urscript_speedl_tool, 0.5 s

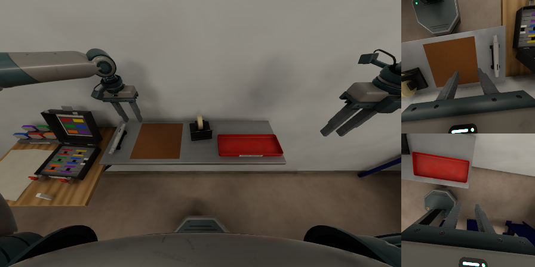R 441 344 279, 0 100 0, 100 0 0, 42. L -322 458 450, 0 100 0, -100 0 0, 55. Base. Head 0 52. Camera 1508, 0 79 62, 100 0 0

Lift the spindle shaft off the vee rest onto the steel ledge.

speedl(in_tool([0.000, -0.001, 0.000, 0.00, 0.00, 0.00]), a=5) # right
rq_move(171) # right
speedl(in_tool([0.010, 0.189, 0.104, 0.00, 0.00, 0.00]), a=5) # left
rq_move(145) # left
set_base([0.000, 0.000, 0.000])
set_head([0.00, 0.00])
